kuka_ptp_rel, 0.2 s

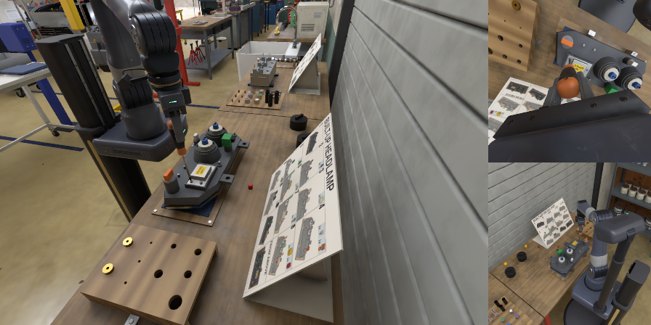R joints 40 18 89 0 73 103, 364 -255 1118, 0 0 -100, -60 80 0, 32. Torso joints 561. Base. Camera 649 -701 1417, -20 76 -63, 97 23 -3

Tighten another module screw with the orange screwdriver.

PTP_REL {A1 0.01, A2 0.10, A3 -0.15, A4 -0.04, A5 -0.05, A6 -24.83}
GRIP(0.0)
